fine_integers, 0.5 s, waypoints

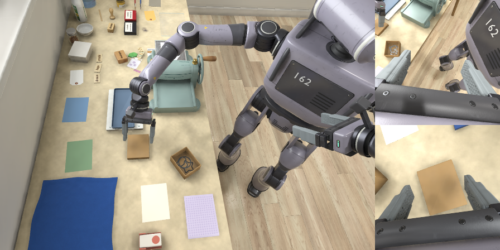R 594 -416 65, 47 34 -81, 58 -82 -1, 94. L 378 43 407, -32 -68 -66, -91 42 0, 94. Camera 882 -49 911, -47 -26 -85, -62 78 10
59367,-41616,6464,-26907,-8469,-8560,9386,37820,4276,40739,12734,-19951,5696,9400

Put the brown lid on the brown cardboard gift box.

60141,-42394,6748,-25719,-10524,-8169,9400,37812,4299,40736,12733,-19949,5695,9400
